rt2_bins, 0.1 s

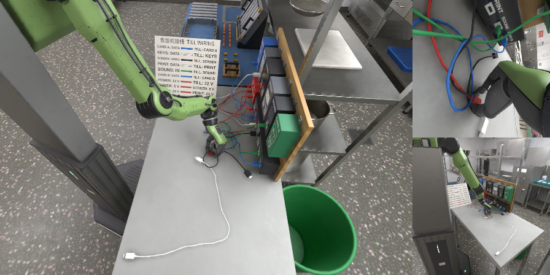R 167 -497 835, -51 14 -85, -14 -99 -8, 15, tips 15 26 124, 15 68 125, 7 44 74, -10 40 66. Base. Camera -321 -671 1628, 56 24 -79, 42 -91 2

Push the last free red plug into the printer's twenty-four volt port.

0 128 128 128 128 128 128 218 128 128 128 128 128 128 128 128 128 128 128 128 128 128 128
